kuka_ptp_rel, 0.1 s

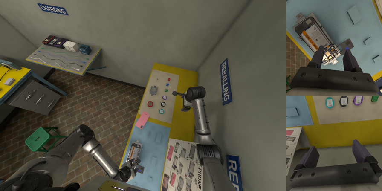R joints 28 16 -20 90 25 -110 109, 537 -224 1140, 1 1 -100, 100 3 1, 94. L joints 25 25 -126 113 -17 -72 -101, 60 46 953, 27 -31 -91, -75 -66 1, 55. Torso joints 671. Base. Camera 220 13 1799, 43 10 -90, 22 -98 0

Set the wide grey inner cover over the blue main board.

L: PTP_REL {A1 0.41, A2 0.83, A3 -0.09, A4 -0.15, A5 0.16, A6 4.97, A7 -7.24}
